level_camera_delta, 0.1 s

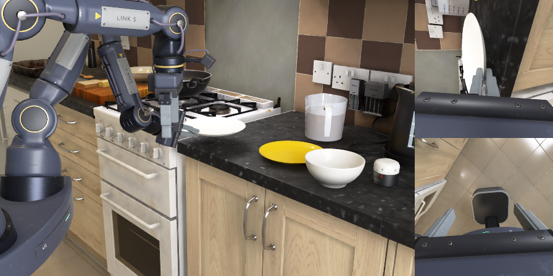R -84 294 1013, 0 100 0, -7 0 -100, 110. L -43 430 1385, 70 38 61, -28 93 -25, 5. Camera 1398, 0 31 95, 100 0 0

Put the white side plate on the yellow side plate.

R500500500500500500500 L502499499501500499495
